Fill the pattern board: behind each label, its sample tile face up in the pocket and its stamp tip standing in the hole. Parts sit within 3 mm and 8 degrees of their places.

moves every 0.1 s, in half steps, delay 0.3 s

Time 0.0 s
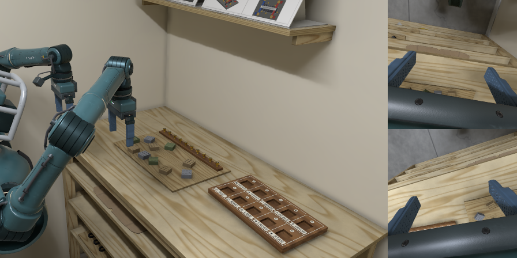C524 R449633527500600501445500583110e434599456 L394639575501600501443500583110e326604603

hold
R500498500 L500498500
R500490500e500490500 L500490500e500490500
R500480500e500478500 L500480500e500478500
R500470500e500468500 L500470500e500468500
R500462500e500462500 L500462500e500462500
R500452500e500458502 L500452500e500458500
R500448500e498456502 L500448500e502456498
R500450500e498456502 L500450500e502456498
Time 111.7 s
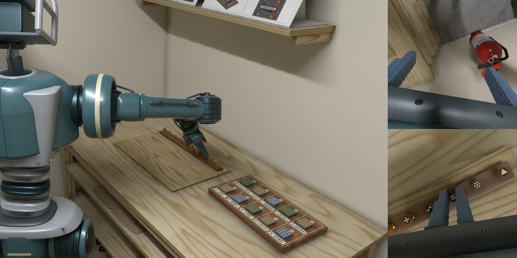C524 R520691619546587519537500407012e514613542 L342580575500600501400500493110e284545531

R559444447
R575460431500504500500
R579474423
R583486419
R583494419500502500500
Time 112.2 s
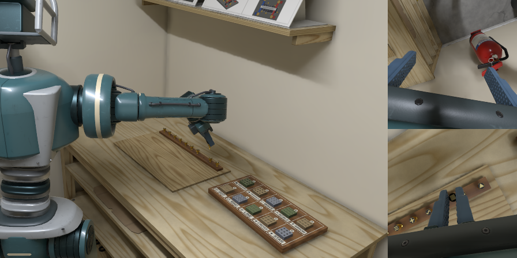C524 R527676612546587518536500407012e518608532 L342580576500600501400500493110e284545531

R585504419498504500500
R583514421498504500500e497486438
R579526425500504500500e495490448
R573534431e494490460
R557544445e498494484
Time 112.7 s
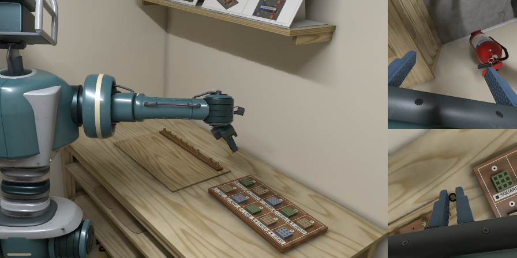C524 R548673592547587517534500406012e520601511 L342580575500600501400500493110e284545531

R540548460e500500498
R522544480
R510536490500502500500
R502520498
R500506498
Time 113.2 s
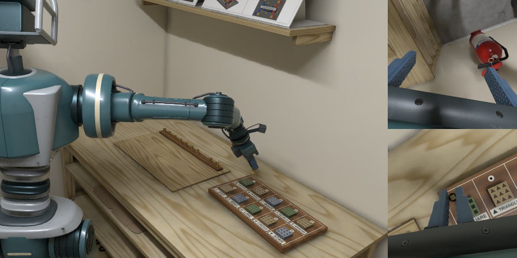C524 R565682576547587516532500405012e519599503 L342580575500600501400500493110e284545531

hold
hold
R498502500
R498504500
R498506500
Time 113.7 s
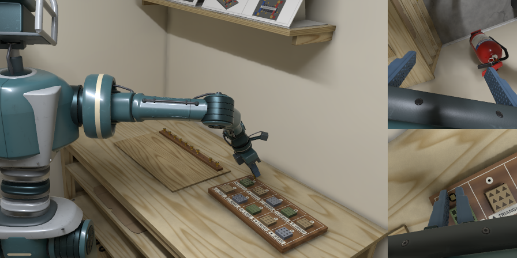C524 R566687574547587516532500405012e519600505 L342580575500600501400500493110e284545531

R498506500
R500506500
R500508500
hold
hold
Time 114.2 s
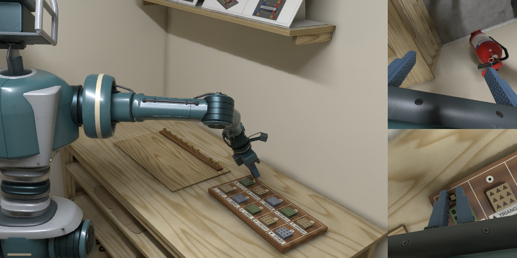C524 R566688574547587516532500405012e519600505 L342580575500600501400500493110e284545531

hold
R500502500
R500504500
R500506500
R500504500500500500512
hold
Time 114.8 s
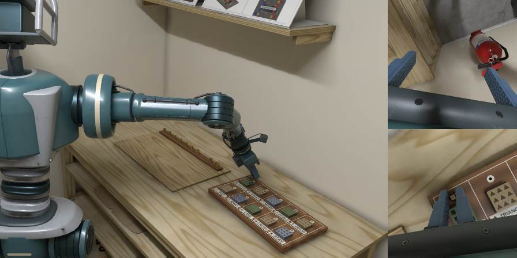C524 R566689574547587516532500405012e519600506 L342580575500600501400500493110e284545531

hold
hold
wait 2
R500488500
R498474502
R486466514500498500500
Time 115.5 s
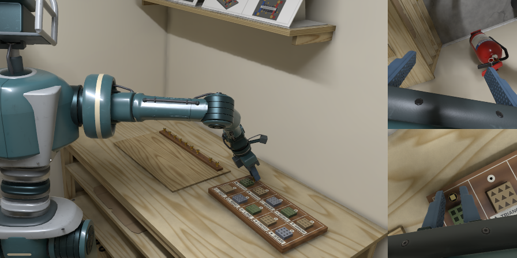C524 R566690574547587516532500405024e519600506 L342580575500600501400500493110e284545531

R470468526
R449474543500498500500
R435482555500498500500
R425490565500496500500
R421498567500496500500
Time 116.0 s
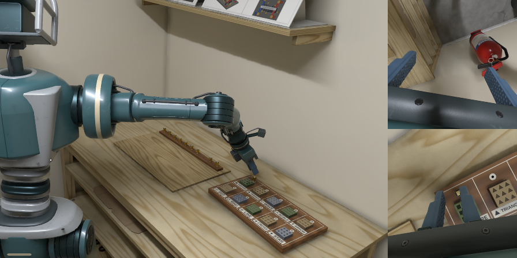C524 R563684577547587516532500405024e519599505 L342580575500600501400500493110e284545531

R423504565500496500500
R431508557
R441512549500498500500
R452514539500498500500
R468516528500498500500
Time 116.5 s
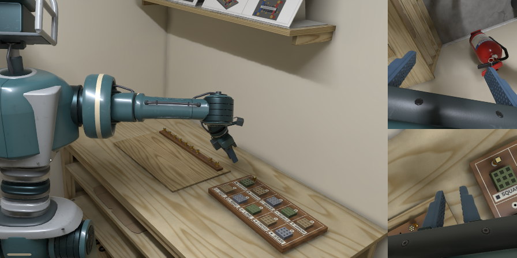C524 R544682593547587518535500406024e520603515 L342580575500600501400500493110e284545531

R480516518
R492512506
hold
hold
R500500500
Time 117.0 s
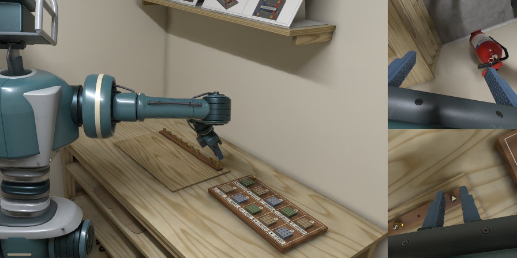C524 R533685602547586518536500407024e519606525 L342580576500600501400500493110e284545531

R500502500
R500512500
R500522500
R500524500
R500520500
R500512500
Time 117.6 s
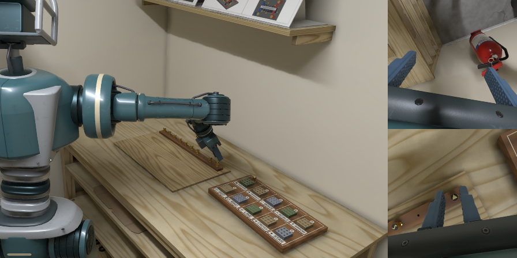C524 R533687602547587518537500407024e519607525 L342580575500600501400500493110e284545531

R500508500500500500483
hold
R500502500
hold
hold
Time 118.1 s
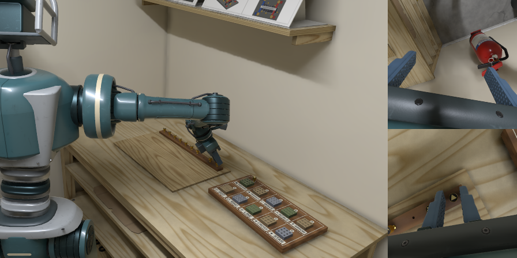C524 R533691602547587518536500407022e519608527 L342580575500600501400500493110e284545531

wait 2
R500486500
R500470500
R504450498
R510438490
R530438470
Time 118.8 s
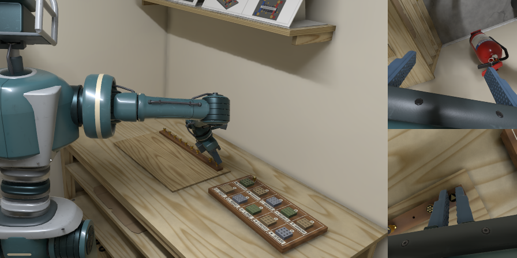C524 R533690602547587518537500407012e519608527 L342580576500600501400500493110e284545531

R553444449500502500500
R569458433e501480422
R577472427500502500500e497488422
R581486423500504500500e493488430
R581496421
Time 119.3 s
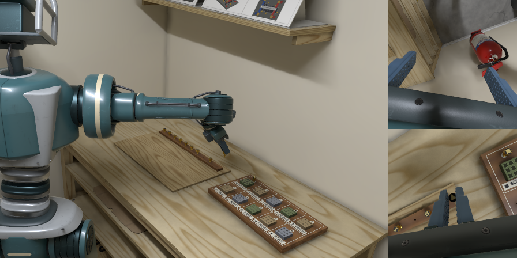C524 R540675595547587518536500407012e520603516 L342580576500600501400500493110e284545531

R581506419500504500500
R579514421
R575526427500502500500
R569536435
R553544449500502498500
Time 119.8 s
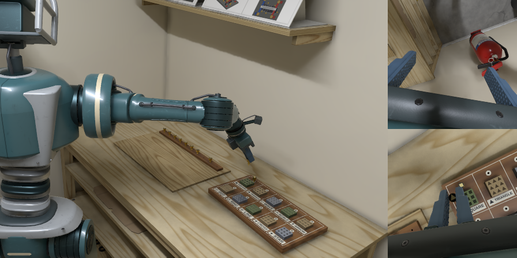C524 R561673574547587517533500406012e518599498 L342580575500600501400500493110e284545531

R536548464
R518544480500502500500
R508534492e504512512
R502518496
hold
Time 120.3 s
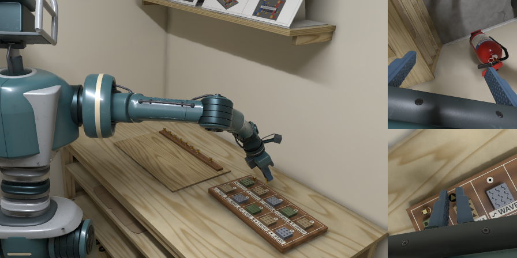C524 R575684561548586516532500405012e517597495 L342580575500600501400500493110e284545531

hold
hold
R500502502
R498506502
R498506500
R498506500
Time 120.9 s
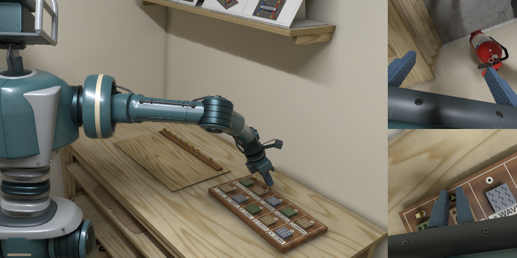C524 R576687560547587516532500405012e517599496 L342580575500600501400500493110e284545531

R500506500
R500508500
hold
hold
hold
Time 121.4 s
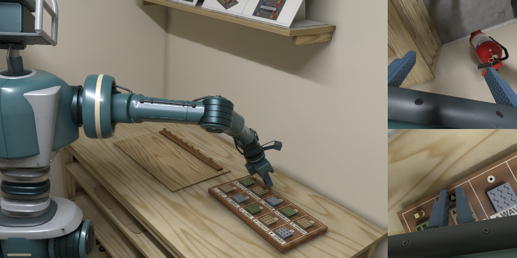C524 R576689560547587516532500405012e518599497 L342580575500600501400500493110e284545531

R500502500
R500504500
R500506500
R500504500500500500512
R500502500
hold
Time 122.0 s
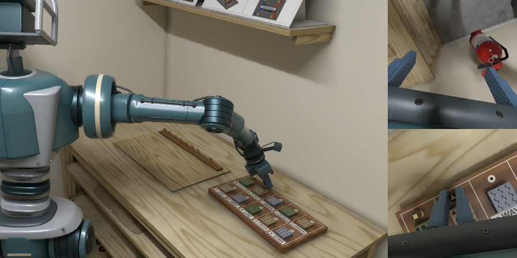C524 R576690560547587516532500405012e518599498 L342580575500600501400500493110e284545531

hold
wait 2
R500486500
R498472504
R484466516500496500500
R468466534500494500500
